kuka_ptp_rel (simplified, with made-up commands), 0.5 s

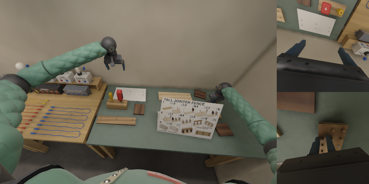R joints 29 48 -27 68 53 -84 0, 786 -659 49, 0 0 -100, 0 -100 0, 22. L joints 69 47 -68 109 -115 92 -124, 801 217 394, 26 0 -97, 0 100 0, 110. Torso joints 901. Base. Camera 145 3 859, 67 5 -74, 7 -100 0

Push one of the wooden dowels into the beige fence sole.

R: PTP_REL {A1 0.04, A2 -0.04, A3 0.00, A4 -0.13, A5 0.06, A6 -0.03, A7 -0.11}
R: GRIP(0.0)
